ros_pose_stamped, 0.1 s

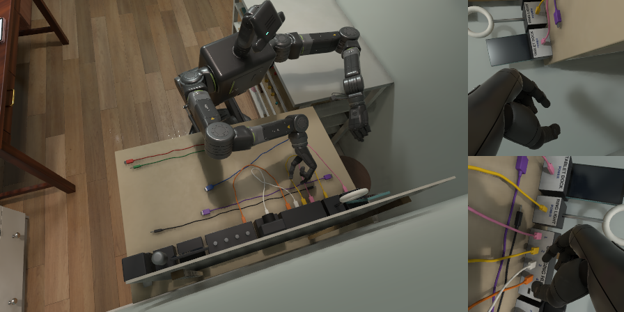R 608 -60 85, 37 -65 -66, 84 53 -6, 19, tips 15 23 124, 16 70 125, 6 43 74, -10 40 66, -22 39 59. L 607 307 95, 68 38 -63, -48 88 0, 16, tips 15 -25 125, 15 -68 126, 6 -44 74, -10 -40 66, -22 -39 60. Base. Camera 728 -499 997, -33 28 -90, 54 84 6
right_pose: {position: {x: 0.6083, y: -0.0602, z: 0.0850}, orientation: {x: 0.428, y: 0.805, z: -0.221, w: 0.345}}
right_gripper: {position: 0.0187}
right_thumb: {thumb_x: 0.0152, thumb_y: 0.0227, thumb_z: 0.1241}
right_index: {index_x: 0.0156, index_y: 0.0697, index_z: 0.1252}
right_middle: {middle_x: 0.0061, middle_y: 0.0433, middle_z: 0.0743}
right_ring: {ring_x: -0.0099, ring_y: 0.0404, ring_z: 0.0658}
right_little: {little_x: -0.0217, little_y: 0.0395, little_z: 0.0592}
left_pose: {position: {x: 0.6066, y: 0.3074, z: 0.0953}, orientation: {x: -0.224, y: 0.875, z: 0.108, w: 0.415}}
left_gripper: {position: 0.0162}
left_thumb: {thumb_x: 0.0151, thumb_y: -0.0247, thumb_z: 0.1248}
left_index: {index_x: 0.0152, index_y: -0.0680, index_z: 0.1259}
left_middle: {middle_x: 0.0064, middle_y: -0.0438, middle_z: 0.0743}
left_ring: {ring_x: -0.0097, ring_y: -0.0405, ring_z: 0.0662}
left_little: {little_x: -0.0217, little_y: -0.0388, little_z: 0.0596}
base: {forward: 0.0000, left: 0.0000, turn_left: 0.000}

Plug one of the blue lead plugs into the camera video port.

right_pose: {position: {x: 0.5996, y: -0.0783, z: 0.0839}, orientation: {x: 0.458, y: 0.787, z: -0.235, w: 0.340}}
right_gripper: {position: 0.0152}
right_thumb: {thumb_x: 0.0153, thumb_y: 0.0269, thumb_z: 0.1235}
right_index: {index_x: 0.0157, index_y: 0.0655, index_z: 0.1246}
right_middle: {middle_x: 0.0061, middle_y: 0.0434, middle_z: 0.0736}
right_ring: {ring_x: -0.0100, ring_y: 0.0401, ring_z: 0.0657}
right_little: {little_x: -0.0214, little_y: 0.0397, little_z: 0.0589}
left_pose: {position: {x: 0.5889, y: 0.3016, z: 0.0922}, orientation: {x: -0.299, y: 0.852, z: 0.142, w: 0.405}}
left_thumb: {thumb_x: 0.0152, thumb_y: -0.0252, thumb_z: 0.1248}
left_index: {index_x: 0.0151, index_y: -0.0682, index_z: 0.1259}
left_middle: {middle_x: 0.0063, middle_y: -0.0438, middle_z: 0.0735}
left_ring: {ring_x: -0.0097, ring_y: -0.0405, ring_z: 0.0663}
left_little: {little_x: -0.0215, little_y: -0.0388, little_z: 0.0597}
